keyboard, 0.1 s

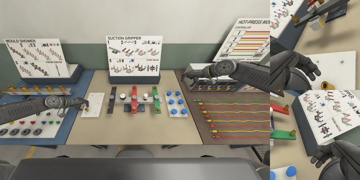R 327 421 381, 0 100 0, -64 0 76, 40, tips 13 13 105, 20 65 105, 5 66 105, -8 33 55, -18 32 50. L -361 583 293, 0 100 0, -70 0 -71, 27, tips 13 -19 104, 20 -59 105, 5 -59 105, -8 -34 56, -18 -33 50. Base. Head 0 52. Camera 645, 0 79 61, 100 0 0

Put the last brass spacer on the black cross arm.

L> f7 x9 thumb 0 -3 0 index 0 3 0 middle 0 3 0
